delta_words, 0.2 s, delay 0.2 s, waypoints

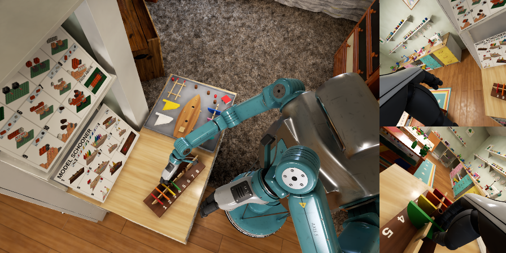R -108 1195 326, -9 99 -8, -66 -12 -75, 12, tips 15 34 124, 21 60 126, 4 61 126. L 89 603 110, 0 100 0, 94 0 33, 96, tips 15 12 123, 21 -106 124, 4 -106 125. Base. Camera 1273, 0 88 47, 100 0 0

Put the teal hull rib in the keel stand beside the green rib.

R up 15 ccw 1 close 1t500499500i500501500m500500500 L right 0 tipaway 0 B500500500
